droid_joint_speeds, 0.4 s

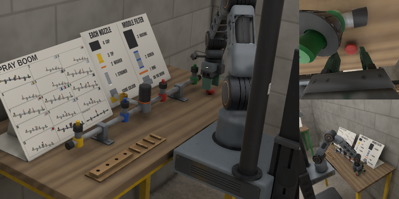R joints 48 26 111 0 44 -48, 340 -317 45, -1 1 -100, 0 -100 -1, 54. Torso joints 465. Base. Camera -529 1365 798, 52 -75 -41, -81 -59 5

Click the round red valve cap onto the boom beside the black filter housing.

[0.01, 0.03, -0.01, 0.00, -0.01, -0.01, 0.43, 0.000, 0.000, 0.000, 0.000]
